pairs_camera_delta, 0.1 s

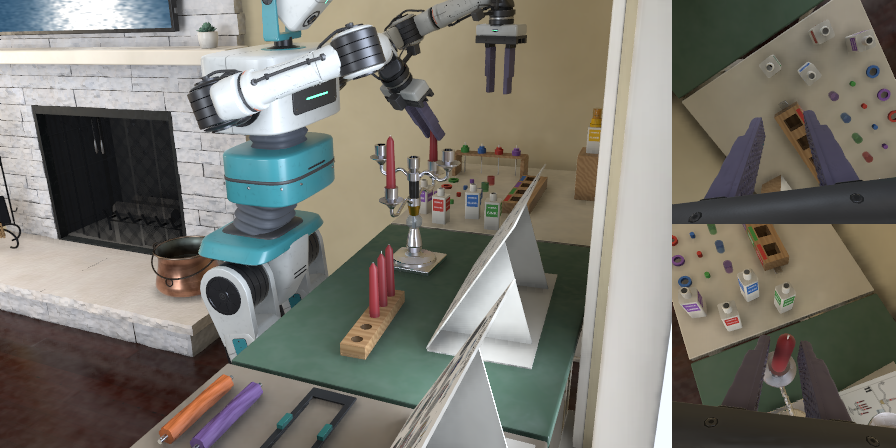R 242 -226 1617, 55 61 57, 55 26 -80, 31. L 437 -363 1749, 4 94 34, -64 -23 73, 44. Base. Camera 1426, -5 -94 -34

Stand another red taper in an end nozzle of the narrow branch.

R: position x=-3 y=-4 z=-3 | L: position x=+0 y=+0 z=+0 | base forward=+0 left=+0 turn_left=+0.0
